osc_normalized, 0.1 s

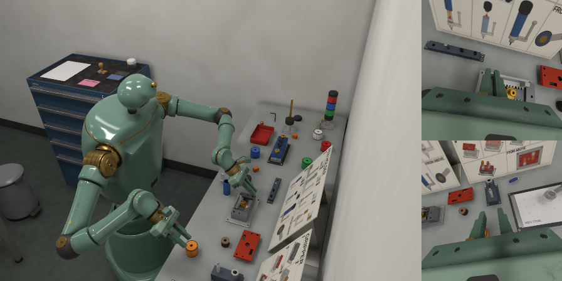R 502 -353 159, 74 0 -67, 0 -100 0, 26. L 637 44 76, 70 -2 -71, -1 -100 2, 6. Base. Camera 910 -1028 1157, -32 74 -59, 93 37 -4

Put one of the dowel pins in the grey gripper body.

[0.000, 0.000, 0.000, 0.000, 0.000, 0.000, 0.53, 0.002, 0.000, -0.011, 0.000, 0.000, 0.000, 1.00, 0.000, 0.000, 0.000]
